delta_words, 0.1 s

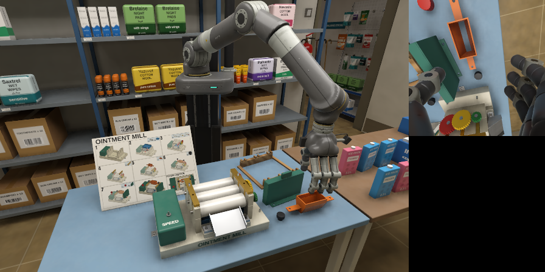R 366 478 654, -1 100 -2, 2 -2 -100, 106, tips 0 -66 176, 30 63 178, 0 63 178, -30 64 178. Base. Camera 664, -1 43 90, 100 3 0

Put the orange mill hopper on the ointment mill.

R right 23 down 37 away 11 ccw 11 open 1t500500500i500500500m500500500r500500500
